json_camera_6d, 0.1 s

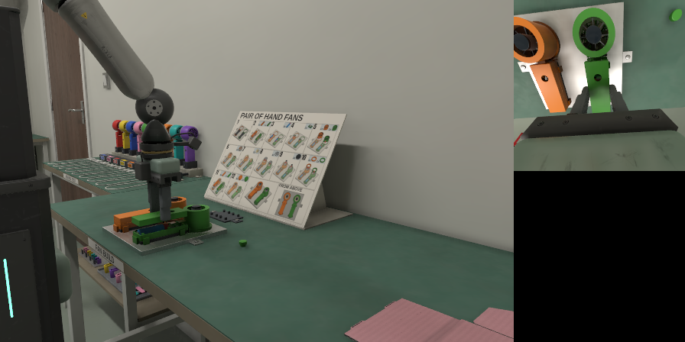R -208 89 869, 0 98 18, 65 13 -75, 37. Base. Camera 304, -1 -98 -18
{"arm": {"position": [-0.208, 0.089, 0.869], "rotation": [0.761, -0.120, 0.637, 0.648, 0.134, -0.749], "gripper": 0.037}, "base": [0.000, 0.000, 0.000]}

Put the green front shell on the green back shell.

{"arm": {"position": [-0.208, 0.092, 0.869], "rotation": [0.762, -0.120, 0.637, 0.648, 0.134, -0.750], "gripper": 0.027}, "base": [0.000, 0.000, 0.000]}
